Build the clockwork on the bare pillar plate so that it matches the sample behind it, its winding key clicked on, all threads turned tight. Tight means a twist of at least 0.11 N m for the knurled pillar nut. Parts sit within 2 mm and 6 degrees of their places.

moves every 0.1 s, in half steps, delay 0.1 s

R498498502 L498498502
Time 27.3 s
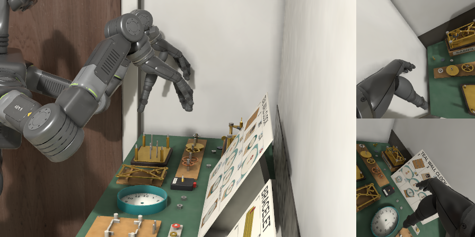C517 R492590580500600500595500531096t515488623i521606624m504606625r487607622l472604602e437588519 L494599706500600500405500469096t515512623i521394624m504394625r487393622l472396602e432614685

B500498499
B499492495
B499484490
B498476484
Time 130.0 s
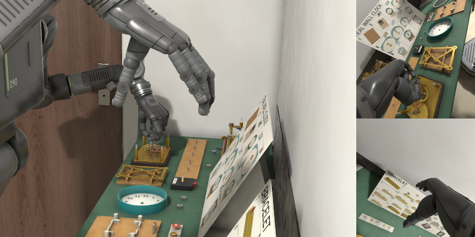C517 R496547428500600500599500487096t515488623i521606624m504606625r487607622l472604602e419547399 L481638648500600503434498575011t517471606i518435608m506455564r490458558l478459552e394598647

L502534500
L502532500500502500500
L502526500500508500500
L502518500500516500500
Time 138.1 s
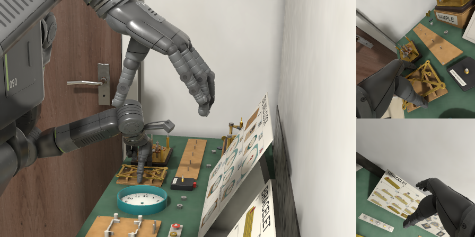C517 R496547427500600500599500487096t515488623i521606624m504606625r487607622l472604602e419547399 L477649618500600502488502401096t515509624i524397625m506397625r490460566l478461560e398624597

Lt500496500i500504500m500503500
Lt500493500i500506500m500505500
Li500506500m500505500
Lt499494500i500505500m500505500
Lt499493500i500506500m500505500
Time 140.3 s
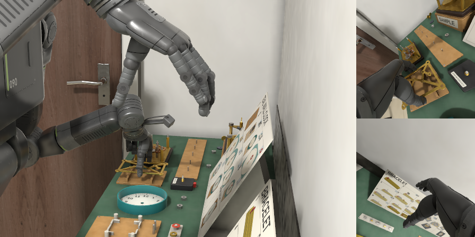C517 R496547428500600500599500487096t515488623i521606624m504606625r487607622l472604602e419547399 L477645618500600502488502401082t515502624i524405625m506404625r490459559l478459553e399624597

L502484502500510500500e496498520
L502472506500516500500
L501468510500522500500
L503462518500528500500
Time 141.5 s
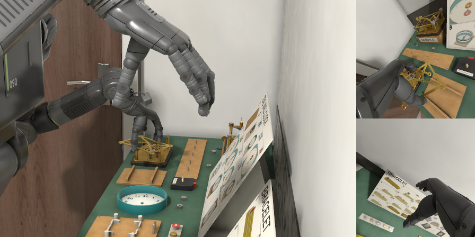C517 R496547428500600500599500487096t515488623i521606624m504606625r487607622l472604602e419547399 L479632633501600502430502429082t515502624i524405625m506404625r490459559l478459553e388613625

L506492547500548500500
L506494547500548498500
L504498546498546498500
L504498548498548500500
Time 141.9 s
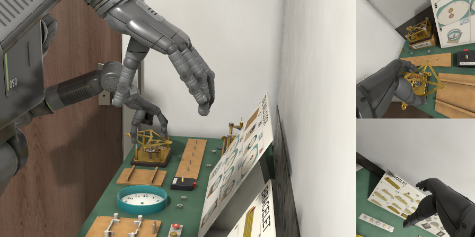C517 R496547428500600500599500488096t515488623i521606624m504606625r487607622l472604602e419547399 L480630642502600502410502456082t515502624i524405625m506404625r490459559l478459553e381603636

L506498551500548500500
L508498553500548500500
L508502555500546500500
L508508553500544500500
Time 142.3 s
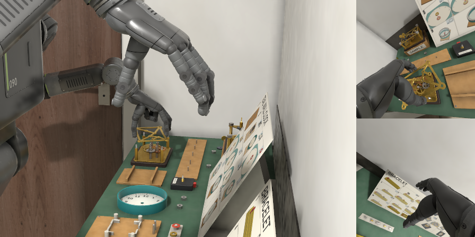C517 R496547428500600500599500487096t515488623i521606624m504606625r487607622l472604602e419547399 L481630652502600500401502487082t515502624i524405625m506404625r490459559l478459553e379592646

L506516547500538498500
L506518531500526498500
L503516514500516500500
L502508502
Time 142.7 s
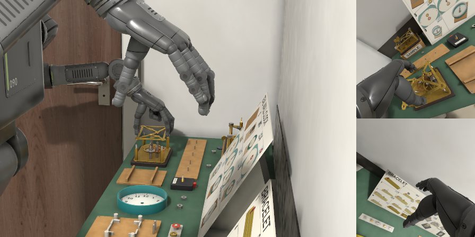C517 R496547428500600500599500487096t515488623i521606624m504606625r487607622l472604602e419547399 L482633660503600500400503508082t515502624i524405625m506404625r490459559l478459553e381588650

hold
hold
hold
hold
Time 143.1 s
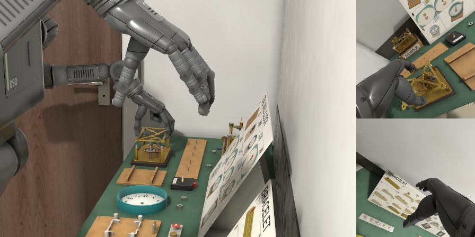C517 R496547428500600500599500487096t515488623i521606624m504606625r487607622l472604602e419547399 L482634660502600500401502511082t515502624i524405625m506404625r490459559l478459553e381588651

hold
hold
L502498496t499490501i500505500r500499499
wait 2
L500498500
hold
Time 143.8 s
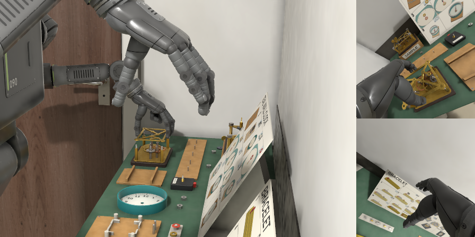C517 R496547428500600500599500487096t515488623i521606624m504606625r487607622l472604602e419547399 L482634660502600500401502511082t514501624i524405625m506404625r490458558l478459553e381588651

hold
L500502500502500500500t501491501
L498506500
L498510498502500500500
L500512498
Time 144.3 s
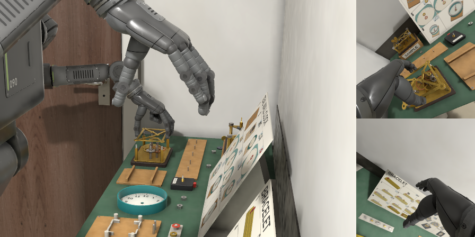C517 R496547428500600500599500487096t515488623i521606624m504606625r487607622l472604602e419547399 L481635660502600501401502511082t514502624i524405625m506404625r490458558l478459553e381588650

L502514500
L502514500
L502512500
L500512498
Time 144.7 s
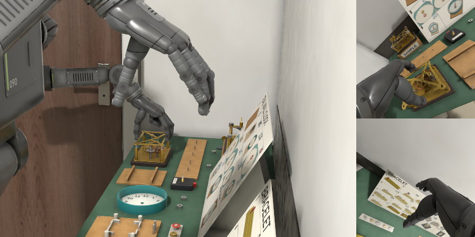C517 R496547428500600500599500487096t515488623i521606624m504606625r487607622l472604602e419547399 L481638660502600501401502511082t514502624i524405625m506404625r490458558l478459553e381589650

L500512500
L500510500
L502506500
hold
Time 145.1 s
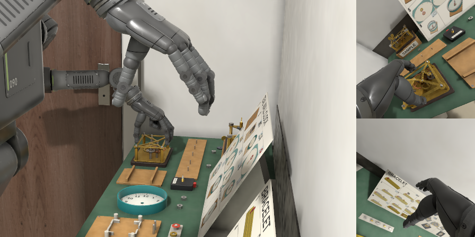C517 R496547428500600500599500487096t515488623i521606624m504606625r487607622l472604602e419547399 L481640660502600501401502511082t515501624i524405625m506404625r490458558l478459553e381590649

hold
Lt502491501
hold
Lt501495500i500503500m500502500
Lt499500500i499500500m500500501
L500496498t499501500i500499500m500499500
Lt499502500i500498500m500498500
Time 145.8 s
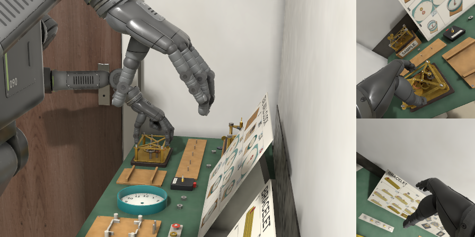C517 R496547428500600500599500487096t515488623i521606624m504606625r487607622l472604602e419547399 L481640660502600501401502511084t515503624i524404625m506403626r490458558l478459553e381590649

L500490500t500502500i500498500m500497499
L502482500t500503500i500497500m500497500
L502472500t500507500i500493500m500492500r500501502l500501502
L502466500t500507499i500495500r500501505l500502503
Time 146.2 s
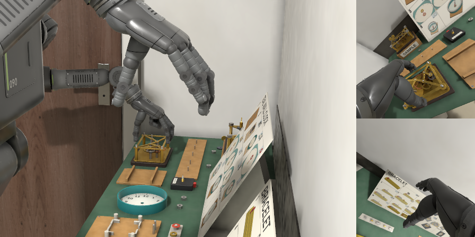C517 R496547428500600500599500487096t515488623i521606624m504606625r487607622l472604602e419547399 L481638660503600501401502511090t515505624i524401625m507400625r490458558l478459553e381589649

L502470500i500498501m500496500r500501504l500501502
Li500499500r500500504l500500502
Ll500500502
hold
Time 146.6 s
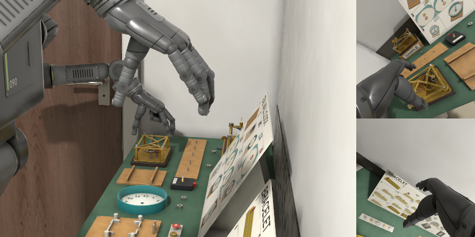C517 R496547428500600500599500487096t515488623i521606624m504606625r487607622l472604602e419547399 L481634660502600501401502511096t515512623i524395625m507395625r490459563l478460557e381588650

Lr500500502l500500502
hold
Li499500500m500501500
Li497499500m499515500l501500501
Li494499499m498546485
L500498500i493500499m499555465r500501501
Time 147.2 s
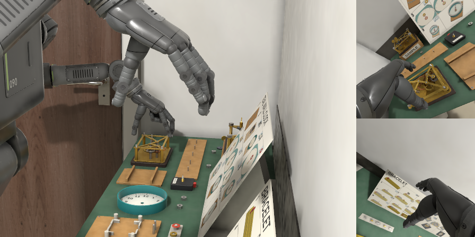C517 R496547428500600500599500487096t515488623i521606624m504606625r487607622l472604602e419547399 L481634660502600501401502511092t515512623i521395625m505413624r490459565l479460559e381588650

Li494499499m501543453l500501501
Lm502519463
hold
hold
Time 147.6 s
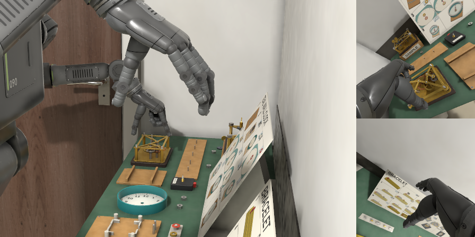C517 R496547428500600500599500487096t515488623i521606624m504606625r487607622l472604602e419547399 L481634660502600501401502511070t515512623i515397625m506456578r490460566l478461560e380588650

hold
Lm500500499
L504498498t500491502i500503501
L510492495500494500500t501486502i500509501
L521486492500486500500t501485499i500512500
L537488485500476500500t500488495i500511498
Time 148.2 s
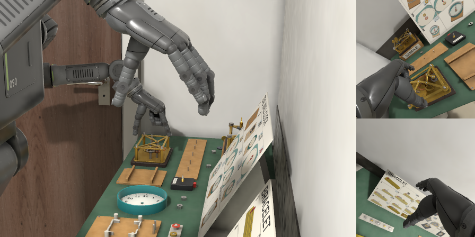C517 R496547428500600500599500487096t515488623i521606624m504606625r487607622l472604602e419547399 L482633659502600501400502509057t515502625i515403626m507456574r490460566l478461560e382588651

L554492478500466500500t500490489i500510491
L566498473500456502500t500489484i500512483
L572498472500448502500t501490487i501511485
L577500470498440500500t501488491i501509490
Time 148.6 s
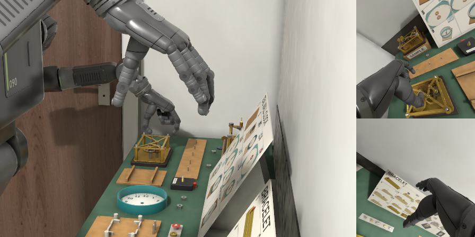C517 R496547428500600500599500487096t515488623i521606624m504606625r487607622l472604602e419547399 L492632655501600501401501484034t516487612i515420613m507456574r490460566l478461560e393594650

L577500470498436500500t501489497i502510497
L575504470498432500500t501494499i501506499
L572506474500432500500t500499500i500505500
L572514472500434500500t500501500i500504500
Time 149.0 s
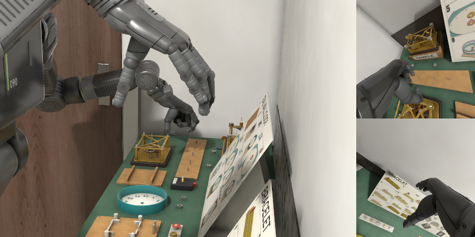C517 R496547428500600500599500487096t515488623i521606624m504606625r487607622l472604602e419547399 L507633650500600500417500444018t517476606i517430608m507456574r490460566l478461560e413603644

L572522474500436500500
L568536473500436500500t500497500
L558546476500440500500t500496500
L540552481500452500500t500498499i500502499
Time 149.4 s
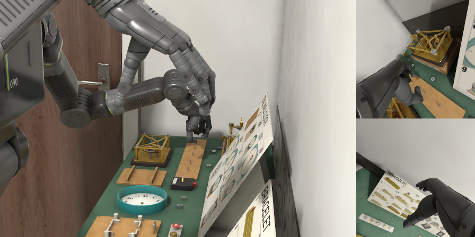C517 R496547428500600500599500487096t515488623i521606624m504606625r487607622l472604602e419547399 L521638644500600500449500414016t517476607i517433608m507456574r490460566l478461560e433610630

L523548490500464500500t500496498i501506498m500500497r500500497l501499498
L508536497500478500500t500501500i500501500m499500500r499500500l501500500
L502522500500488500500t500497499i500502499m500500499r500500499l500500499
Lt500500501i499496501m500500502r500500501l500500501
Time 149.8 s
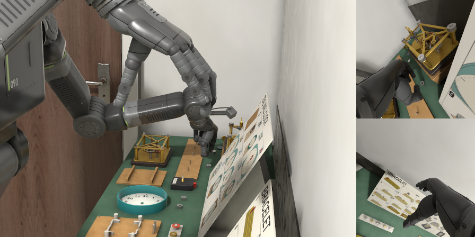C517 R496547428500600500599500488096t515488623i521606624m504606625r487607622l472604602e419547399 L525646642499600500468500405011t517473605i518437606m506456573r490460565l479461558e439611624

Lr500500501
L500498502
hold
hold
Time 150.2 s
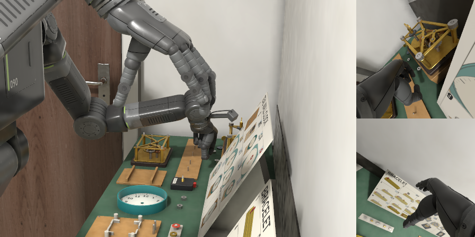C517 R496547428500600500599500487096t515488623i521606624m504606625r487607622l472604602e419547399 L525647642499600500470500405012t517472606i517433607m506456574r490460566l479461559e439612623

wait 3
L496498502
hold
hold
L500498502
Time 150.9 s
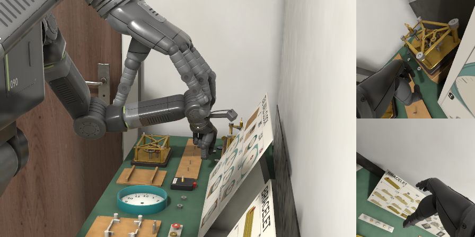C517 R496547428500600500599500487096t515488623i521606624m504606625r487607622l472604602e419547399 L525647643500600500470500405012t517472606i517433607m506456574r490460566l479461559e439612623

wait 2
L502496506500498498500
L505490512498494496500
L512486525499490492500
L519490538497484488500
L523498544497480486500
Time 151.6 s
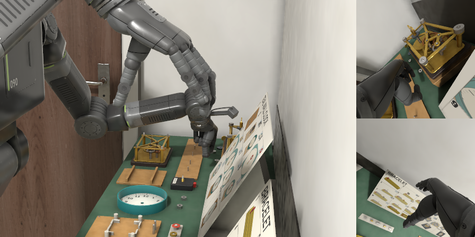C517 R496547428500600500599500487096t515488623i521606624m504606625r487607622l472604602e419547399 L527646646503600499474500403012t517472606i517433607m506456574r490460566l479461559e441611624

L523504544497480488500
L517508533499484490500
L510510521
L503508508500496496500
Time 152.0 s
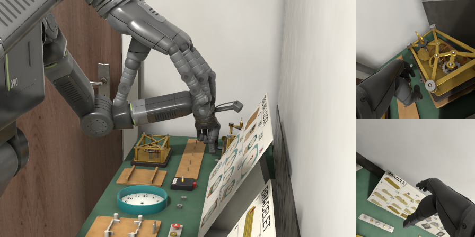C517 R496547428500600500599500487096t515488623i521606624m504606625r487607622l472604602e419547399 L531647653511599498486500401012t517472606i517433607m506456574r490460566l479461559e444610623

hold
hold
hold
hold
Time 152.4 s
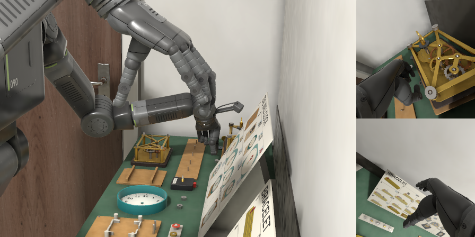C517 R496547428500600500599500487096t515488623i521606624m504606625r487607622l472604602e419547399 L532648654512599499487500401012t517472606i517433607m506456574r490460566l479461559e444610623

L502512500
L504526498
L504534498e502500498
L502536500
L500530502
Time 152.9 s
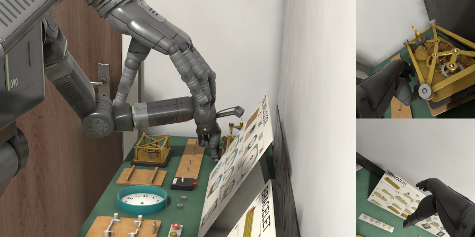C517 R496547428500600500599500487096t515488623i521606624m504606625r487607622l472604602e419547399 L532652653512599498487500401012t517472606i517433607m506456574r490460566l479461559e444610622

L498520500
L498510500
hold
hold
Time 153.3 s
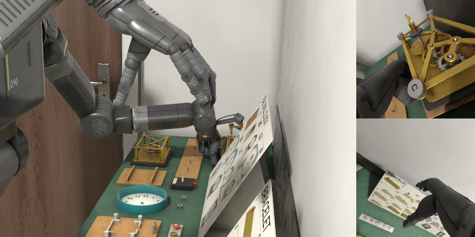C517 R496547428500600500599500487096t515488623i521606624m504606625r487607622l472604602e419547399 L532657654512599499487500401012t517472606i517433607m506456574r490460566l479461559e444610622

Lt501498500i500502500
Lt501495500i501505500
hold
Li500505500
Li500505500
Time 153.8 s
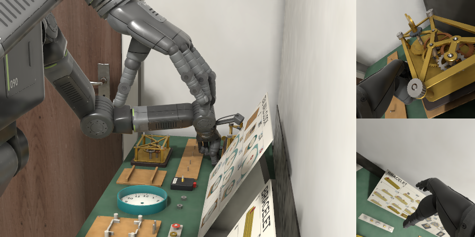C517 R496547428500600500599500487096t515488623i521606624m504606625r487607622l472604602e419547399 L532657654512599498487500401006t518468606i518438608m506456574r490460566l479461559e444610622

hold
Lt500498500i500500501
Lt500501499i500501499m500500499r500500499
Lt500498498i500503498m500500497r500500497l500500498
hold
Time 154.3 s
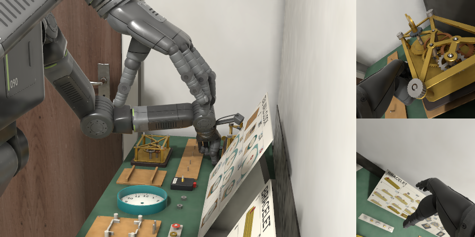C517 R496547428500600500599500487096t515488623i521606624m504606625r487607622l472604602e419547399 L532657654512599499487500401005t518468606i518440608m506456574r490460566l479461559e444610622

L500498500t500497499i500504499m500500497r500500497l501500497
L500490500m500500497r500500497
L500482500m500500497l501499498
L498470502t500497499i501504498m500500497r500500497l500500498
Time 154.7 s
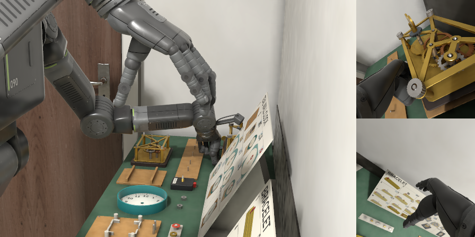C517 R496547428500600500599500487096t515488623i521606624m504606625r487607622l472604602e419547399 L532656653512599499487500401003t518467605i518441608m507456571r490460562l479461557e444610622

L496462502m500500497r500500497l500500498
L492454503
L485448507m500500497r500499498l500499498
L473442514
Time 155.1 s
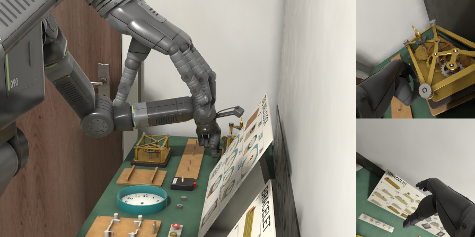C517 R496547428500600500599500487096t515488623i521606624m504606625r487607622l472604602e419547399 L532650654512599499487500401003t518466606i518441608m507456567r490460559l479460554e444610623

L458440519500502500500
L438446525m500499499r500499499l500499499
L423454530e437500541
L411464535
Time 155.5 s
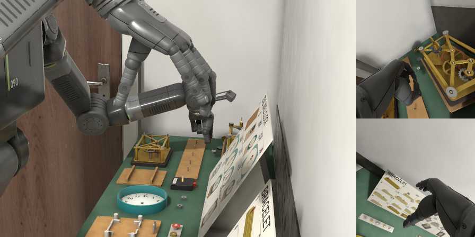C517 R496547428500600500599500488096t515488623i521606624m504606625r487607622l472604602e419547399 L522638658512599499486500401003t518466606i518441608m507456565r490459558l478459552e434610630

L405474539500502502500
L403484540
L403492540
L403496540500502500500
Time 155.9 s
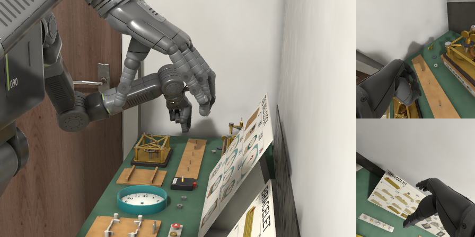C517 R496547428500600500599500487096t515488623i521606624m504606625r487607622l472604602e419547399 L506633664512599498485500401003t518466606i518441608m507455564r490459558l478458552e421610635

L403500538
L403498540e403492504
L405500539
L419500534
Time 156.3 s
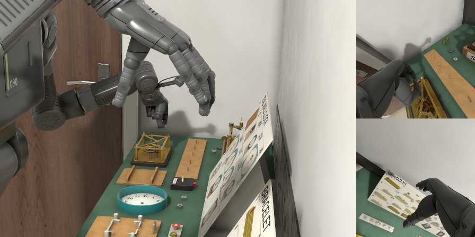C517 R496547428500600500599500487096t515488623i521606624m504606625r487607622l472604602e419547399 L485633673512599498484500401003t518466606i518441608m507455564r490459558l478458552e398609636

L438504525
L463506515500502500500
L481508509
L494506504
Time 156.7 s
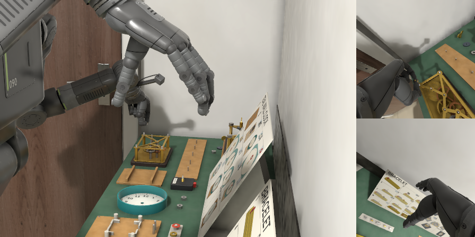C517 R496547428500600500599500487096t515488623i521606624m504606625r487607622l472604602e419547399 L473634677513599498483500401003t518466606i518441608m507455564r490459558l478458552e390609634

hold
hold
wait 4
L504500498
hold
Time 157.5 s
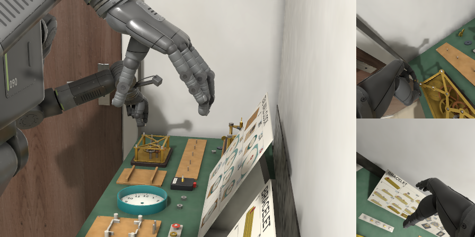C517 R496547428500600500599500487096t515488623i521606624m504606625r487607622l472604602e419547399 L473634677512599498483500401003t518466606i518441608m507455564r490459558l478458552e389609633

hold
hold
L502508496504498504500
L504516494509498507500
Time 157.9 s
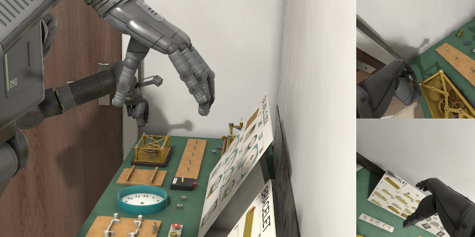C517 R496547428500600500599500487096t515488623i521606624m504606625r487607622l472604602e419547399 L473635677512599499484501401003t518466606i518441608m507455564r490459558l478458552e390609633

L504522494
L504522498
L502518500
L500510504
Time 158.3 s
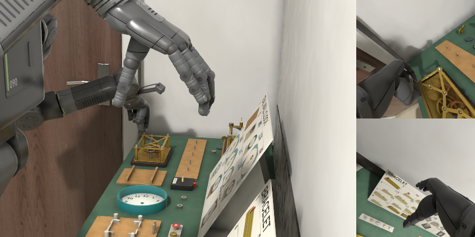C517 R496547428500600500599500487096t515488623i521606624m504606625r487607622l472604602e419547399 L474639677509600502484504401003t518466606i518441608m507455564r490459558l478458552e390610632

L498506504
L498506504
L500506502t501498499r499499500
L502506500e496496504
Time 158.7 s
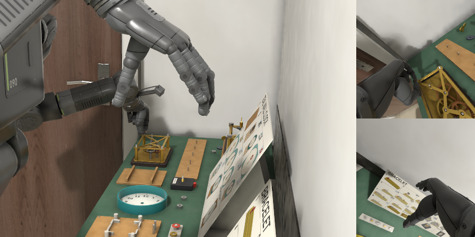C517 R496547428500600500599500487096t515488623i521606624m504606625r487607622l472604602e419547399 L473641677510600502484504401003t518466606i519441608m507455564r490459558l478458552e390610632

Lt501498500
L502504498t500499500i500503499m500500501r500500501l501501501
Lm500501502
Lr500500502
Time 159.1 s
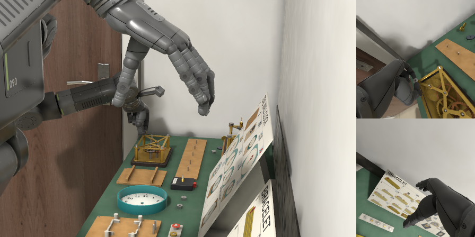C517 R496547428500600500599500488096t515488623i521606624m504606625r487607622l472604602e419547399 L473641677510600502484504401003t519467606i518441607m507455565r490458558l479459553e389609632

L500502500t500498499i501504499r500500501
hold
Lt500497499m500499499r500500499
L500496498l500499499
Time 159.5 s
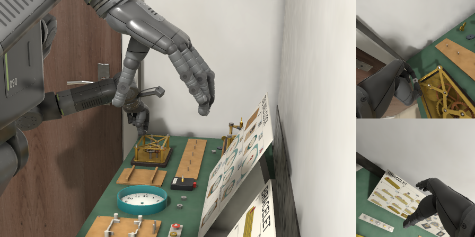C517 R496547428500600500599500487096t515488623i521606624m504606625r487607622l472604602e419547399 L473641677510600502484504401003t519467606i519441607m507456566r490458559l479459553e389609632

L500486498i500504498r500499498
L502474500m500500499
L502466500
L502466500
